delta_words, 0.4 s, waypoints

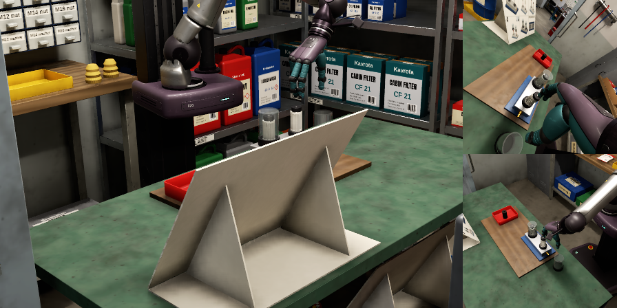R 192 461 1771, 0 100 0, -70 0 -71, 79, tips 15 0 124, 24 94 125, 6 94 125, -9 40 63, -21 38 57. Base. Camera 629, -1 34 94, 100 3 0

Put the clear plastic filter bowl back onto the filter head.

R right 41 down 42 away 48 ccw 46 close 1t499500500i500500500m500500500r500500503l500500501 B500500500
